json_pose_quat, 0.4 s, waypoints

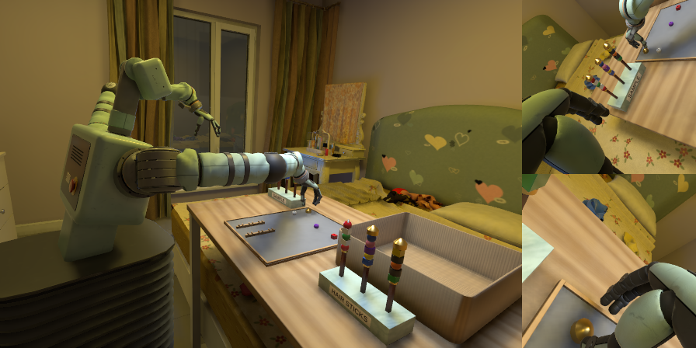R 759 -190 832, 0 -1 -100, 92 -40 0, 37, tips 13 15 104, 18 64 105, 3 64 105. L 530 242 1077, 0 0 -100, -77 64 0, 81, tips 13 10 103, 18 -89 104, 3 -90 105. Base. Camera -140 -858 1209, 66 71 -23, 74 -67 5
{"right": {"position": [0.759, -0.190, 0.832], "rotation": [0.004, 0.836, 0.549, -0.002], "gripper": 0.037, "thumb": [0.013, 0.015, 0.104], "index": [0.018, 0.064, 0.105], "middle": [0.003, 0.064, 0.105]}, "left": {"position": [0.530, 0.242, 1.077], "rotation": [0.001, 0.424, -0.905, 0.002], "gripper": 0.081, "thumb": [0.013, 0.010, 0.103], "index": [0.018, -0.089, 0.104], "middle": [0.003, -0.090, 0.105]}, "base": [0.000, 0.000, 0.000]}

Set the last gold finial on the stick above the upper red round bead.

{"right": {"position": [0.759, -0.191, 0.832], "index": [0.017, 0.064, 0.105], "middle": [0.003, 0.064, 0.106]}, "left": {"rotation": [0.000, 0.424, -0.905, 0.001]}}
